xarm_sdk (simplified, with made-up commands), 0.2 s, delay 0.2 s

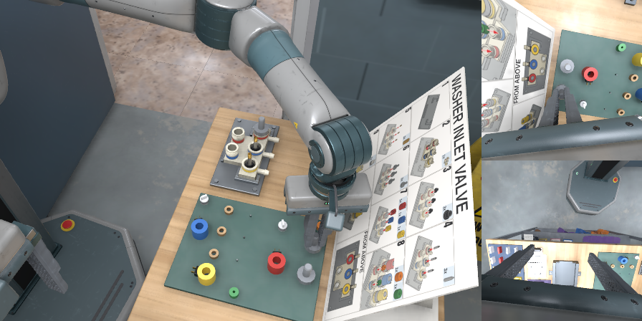R 476 -278 238, 0 0 -100, 0 100 0, 128. L 757 85 47, 0 0 -100, -91 -41 0, 13. Camera 777 -346 776, -23 59 -78, 93 36 0
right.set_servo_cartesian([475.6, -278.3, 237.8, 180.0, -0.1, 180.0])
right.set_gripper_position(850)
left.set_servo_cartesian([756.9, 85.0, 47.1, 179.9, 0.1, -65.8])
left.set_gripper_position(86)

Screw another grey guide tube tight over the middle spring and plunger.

right.set_servo_cartesian([475.3, -278.2, 238.1, 179.9, -0.1, 180.0])
left.set_servo_cartesian([742.1, 98.5, 110.7, 180.0, 0.1, -48.4])
left.set_gripper_position(0)
